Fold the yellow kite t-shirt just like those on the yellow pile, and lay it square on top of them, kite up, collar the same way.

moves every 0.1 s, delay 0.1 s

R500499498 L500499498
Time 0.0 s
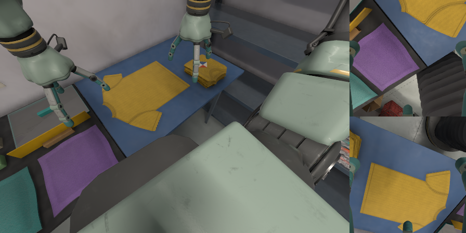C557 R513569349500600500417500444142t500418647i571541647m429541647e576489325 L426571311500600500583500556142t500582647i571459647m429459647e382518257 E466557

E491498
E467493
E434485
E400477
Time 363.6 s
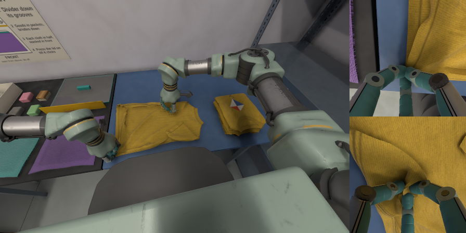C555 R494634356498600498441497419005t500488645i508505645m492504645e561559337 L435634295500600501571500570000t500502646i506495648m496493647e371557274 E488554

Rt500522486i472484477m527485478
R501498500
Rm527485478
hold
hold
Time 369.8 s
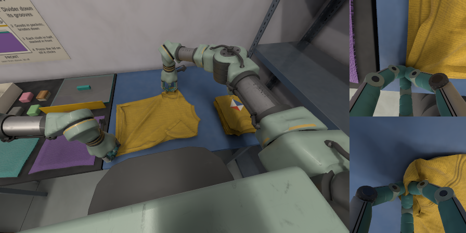C555 R492632392499599510500510401002t500489645i507504645m493503644e541558337 L435634295500600501571500570000t500502646i506495648m496493647e371557274 E488554

hold
R501499498t500520488i475486480m525487481
R501499497t500510494i487493491m513494491
Rt500496500i503502500m497503500
R502499496t500493502i508505502m492506502
Rt500488502i513508502m487509503
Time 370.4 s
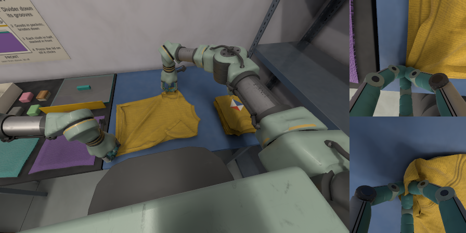C555 R492633392499599511500511401006t500487645i509505644m491504644e542558337 L435634295500600501571500570000t500502646i506495648m496493647e371557274 E488554

R502498496t500493502i509506502m491506503
Rt500493500i508505501m492505501 L501498499500498500500
R501499497t500497500i503502500m497502500 L502496499500495500500i467521470
R501499497t500494500i505503500m495503500 L503494499500492500500t500482488i474517479m524518480
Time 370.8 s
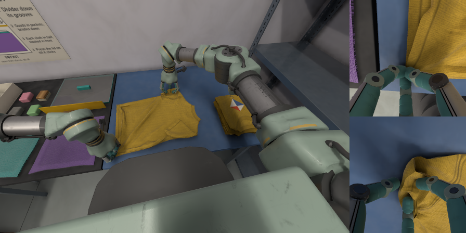C555 R492633391499599511500511401031t500477647i520512647m480512647e543557337 L435634295500600501570500571000t500502646i506495648m496493647e371557274 E488554

R501499496t500497500i503502500m497501500 L504492499500490500500t500495496i489509492m510510492
R502496497t500495500i505503500m495502500 L504491498500489500500t500512500i506498498m492499499
R502493498 L504490498500488500500t500505500i501500499m497502499
R501489499i502501500 L504490498500488500500t500511501i507496500m491497500
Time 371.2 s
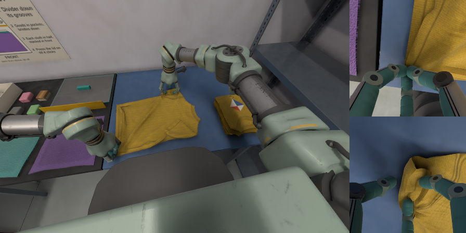C555 R492632391499599511500511401041t500472647i525514647m476514647e543557337 L436632295500600500562500578002t500508646i508495646m493495646e371557274 E488554

R501487499m499501500 L505490498500487500500t500505501i504498501m495498501
R501486499 L505490498500488500500t500512500i511494500m490494500
R501486499 L504491498500488500500t500503500i503498500m497498500
R501487499 L504491499500490500500t500509500i509495500m492495500
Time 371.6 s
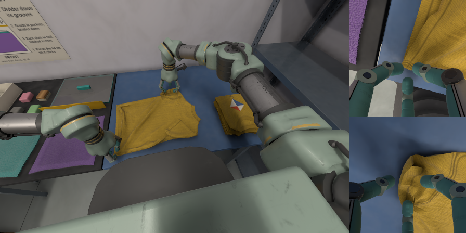C555 R492629391499599511500511401044t500470647i526515647m474515647e544555337 L437630295500600500551500586020t500519647i516491647m484491646e371556275 E488554

R501489499 L503493499500491500500t500507500m493496500
R501492499 L503495499
hold
hold
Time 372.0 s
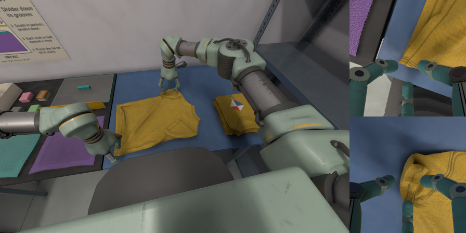C555 R492626391499599511500511401044t500470647i526515647m474515647e544553337 L437628294500600500543500590035t500526647i522488647m478487646e371556275 E488554

L501498499
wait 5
L502499500
hold
hold
hold
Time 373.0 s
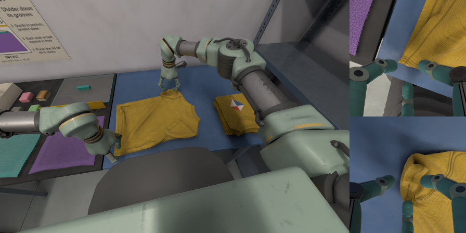C555 R492626391499599511500511401044t500470647i526515647m474515647e544553337 L438628295500600500543500590037t500526647i523487647m477487646e372556276 E488554

hold
R502497494 L501499499500499500500
R503496488500501501500 L501499499500498500500
R504494483499502501500 L501499499501497500500
R504494479 L501499499501497500500
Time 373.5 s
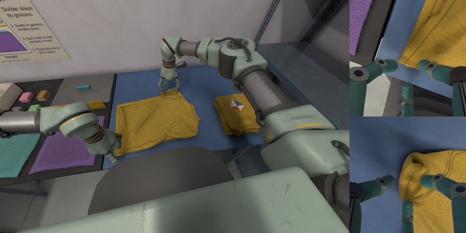C555 R492626390499599511500511401044t500470647i526515647m474515647e545552337 L438628295500600500542500591037t500526647i523487647m477487646e372556276 E488554

R504494477499503500500 L502499499501496500500
R504494475499503500500t500499500i501500500 L502500499501496500500
R504493473499503500500 L502500499501495500500
R505493471499503500500 L502500499501496500500
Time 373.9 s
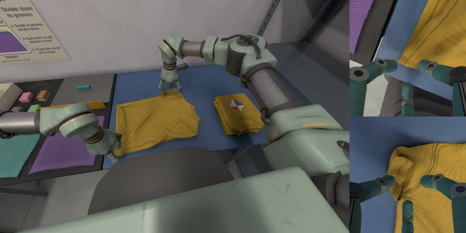C555 R493624383498600510497510401044t500470647i526515647m474515647e551550338 L438628295500600501538499592037t500526647i523487647m477487646e372557275 E488554

R505493469499504500500 L502500499501495500500
R505494468498504501500m499501500 L502500499501495500500
R505495467498504501500 L502500499501495500500
R505496467498504501500 L502499499501495500500
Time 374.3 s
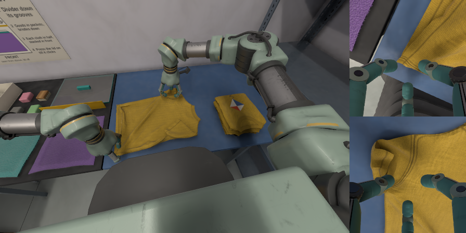C555 R494623375499600509493509401045t500469647i527515647m474515647e557548338 L438628295500600502534498594037t500526647i523487647m477487646e372558275 E488554

R505497466498504500500 L502499499501495500500
R505498466498504500500t500499500i501501500 L502500499501494500500
R505499465498504500500 L502500499501494500500
R505500465499504501500 L501500500501494500500
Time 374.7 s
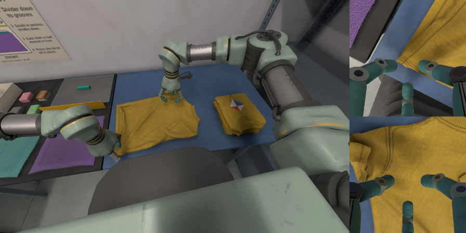C555 R496622365498600507489507401046t500469647i527515647m473516647e562547337 L439628295500600503529497596037t500526647i523487647m477487646e372559276 E488554

R505502465499504501500 L501500500501495499500
R505504465498504500500m499500500 L502500500501495499500
R505505467498504500500 L502500499501495500500
R504505467498504500500 L502500499501495500500
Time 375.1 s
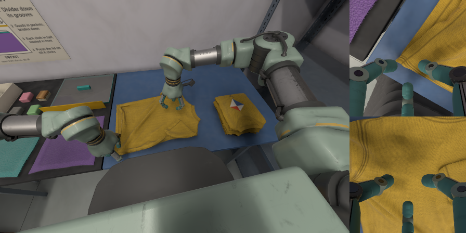C555 R497622353498600506484505401047t500468647i527516647m473516647e566548337 L439629295501600504522496598037t500526647i523487647m477487646e372560275 E488554

R504505468498504500500 L502500499501495500500
R504506469499504500500t500499500i501500500 L502500499501495500500
R504506471499503501500 L501500499501495500500
R504506473499503501500 L501500499501495500500
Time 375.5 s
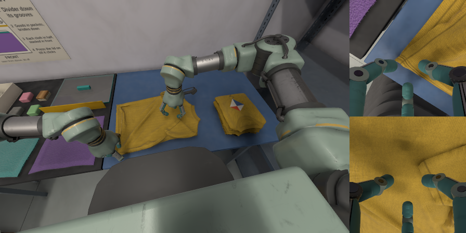C555 R498624343498600504479504402048t500468647i528516647m472516647e568550337 L439629295501600505516495599037t500526647i523487647m477487646e372561275 E488554

R504505475499503501500 L501500499501496500500
R504505476499503500500i500501500m499501500 L501499499501496500500
R503505479499502500500 L501499500501497500500
R503504482499502500500 L502499500501497500500
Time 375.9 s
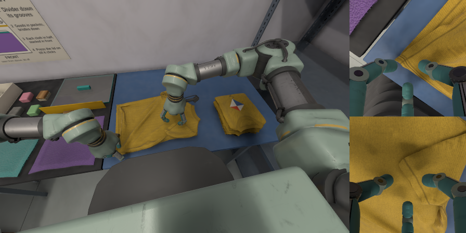C555 R499626336497600503476503403049t500467647i528516647m472516647e569553336 L439630295500600506512494599037t500526647i523487647m477487646e372561275 E488554

R502502487
hold
L501499499
hold
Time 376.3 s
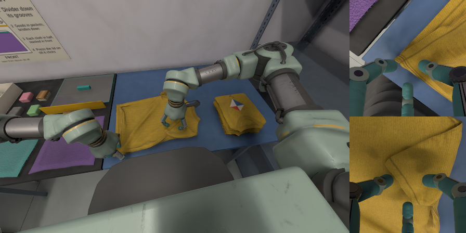C555 R500628330498600502474502403050t500467647i528517647m471517647e570554336 L440630295500600507509493599037t500526647i523487647m477487646e372562276 E488554

hold
R500501499 L500500498
R500503499 L501502498
R500505499 L501503498
R500506499 L501504498
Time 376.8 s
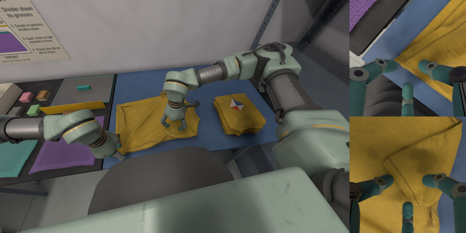C555 R500628330498600502474502403050t500467647i528517647m471517647e569555336 L440630295500600507509493599037t500526647i523487647m477487646e372562276 E488554

R501506499 L501505499
R501506499 L501505499
R501506499 L502504499
R500505499 L501503498
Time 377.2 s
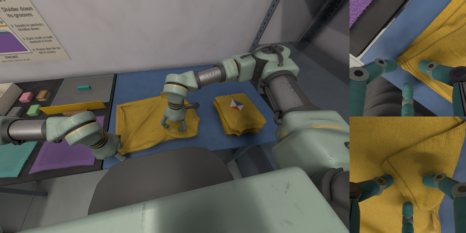C555 R500631330498600502474502403050t500467647i528517647m471517647e569556336 L440632295500600507509493599037t500526647i523487647m477487646e372563275 E488554

R500503499 L501502498
hold
hold
hold
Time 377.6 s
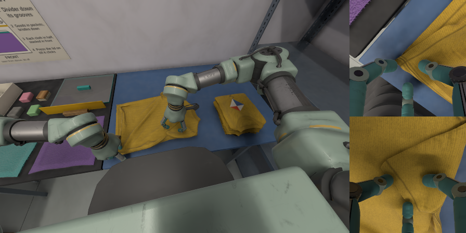C555 R500632330498600502474502403050t500467647i528517647m471517647e569557336 L440633295500600507509493599037t500526647i523487647m477487646e372564275 E488554

hold
L501500499500500499500
L501501499
L501502499
L501503499
L501503500
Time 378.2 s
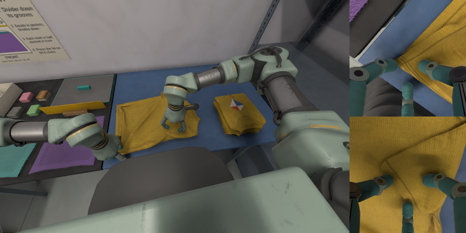C555 R500632330498600502474502403050t500467647i528517647m471517647e569557336 L440633295501600507509493599037t500526647i523487647m477487646e372565275 E488554

L501503500
L501503500
L501503499
L501499499i501499500
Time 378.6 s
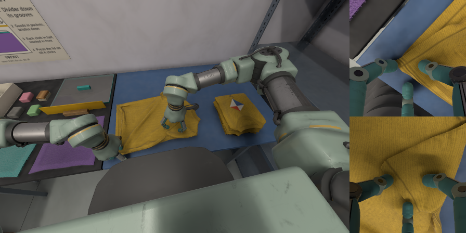C555 R500632330498600502474502403050t500467647i528517647m471517647e569557336 L440635295501600507509493599036t500526647i522487646m477487646e372565275 E488554

hold
hold
Li502498501
hold
hold
